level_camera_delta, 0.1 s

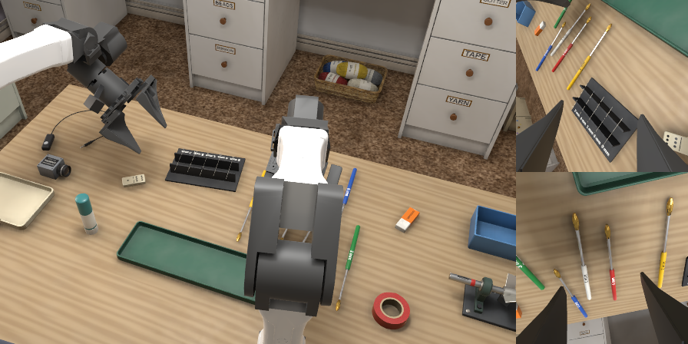R 80 751 625, 8 92 39, -95 -5 32, 75. L -196 697 778, 72 64 -26, -69 69 -21, 75. Camera 1642, 2 71 70, 100 -2 0

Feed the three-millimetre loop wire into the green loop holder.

R499502503498499496500 L523537507518513507500
